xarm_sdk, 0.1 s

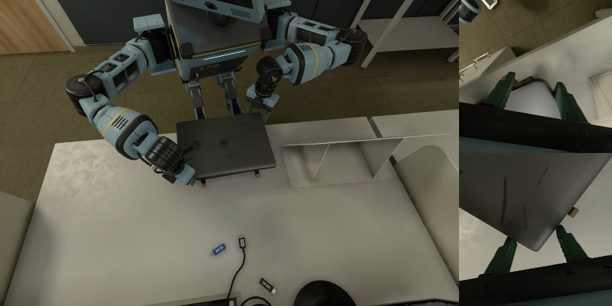R 581 -280 95, -9 10 -99, 80 60 -1, 63. L 419 62 93, 8 -10 -99, 79 61 1, 63. Base. Camera 887 -237 774, -44 18 -88, 33 94 2
right.set_servo_cartesian([581.0, -279.9, 95.1, -179.3, -7.4, 126.8])
right.set_gripper_position(485)
left.set_servo_cartesian([418.9, 61.9, 93.4, 179.7, 7.2, 127.9])
left.set_gripper_position(488)
base.move(0.0, 0.0, 0.0)

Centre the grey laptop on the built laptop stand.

right.set_servo_cartesian([574.6, -265.5, 89.0, -179.9, -10.2, 127.9])
right.set_gripper_position(460)
left.set_servo_cartesian([422.5, 51.6, 89.4, 179.8, 9.9, 128.1])
left.set_gripper_position(462)
base.move(-0.1, 0.0, 0.0)
